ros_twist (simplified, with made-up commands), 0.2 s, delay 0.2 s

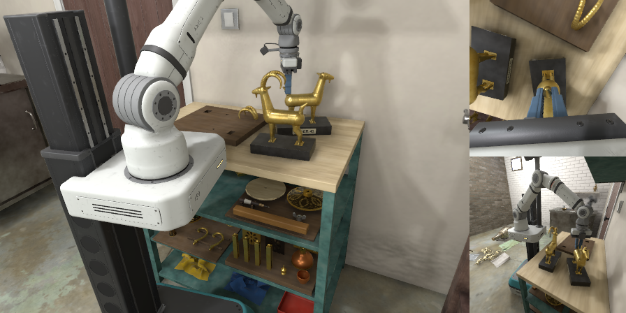R 282 579 164, 0 -2 -100, -25 97 -1, 13. Base. Camera 451 -588 497, -28 84 -46, 96 29 -6

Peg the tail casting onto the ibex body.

twist: {linear: {x: -0.002, y: 0.005, z: 0.000}, angular: {x: -0.02, y: 0.01, z: 0.00}}
gripper: {position: 0.027}
cmd_vel: {linear: {x: 0.000, y: 0.000}, angular: {z: 0.00}}
